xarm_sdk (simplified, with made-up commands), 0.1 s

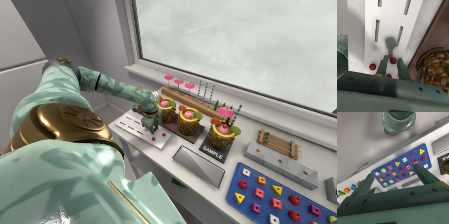R 375 -165 251, 0 1 -100, 0 100 1, 110. L 327 462 31, 5 1 -100, 93 35 5, 27. Base. Head 52 42. Camera 108 65 568, 46 58 -68, 78 -62 0
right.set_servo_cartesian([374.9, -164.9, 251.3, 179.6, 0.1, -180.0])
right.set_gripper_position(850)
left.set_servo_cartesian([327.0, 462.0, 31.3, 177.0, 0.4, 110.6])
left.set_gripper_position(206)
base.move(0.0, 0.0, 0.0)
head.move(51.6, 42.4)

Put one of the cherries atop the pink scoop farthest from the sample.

right.set_servo_cartesian([375.0, -165.0, 251.2, 179.6, 0.0, -180.0])
left.set_servo_cartesian([326.9, 461.4, 30.8, 176.8, 0.4, 110.6])
left.set_gripper_position(112)
head.move(51.5, 42.5)
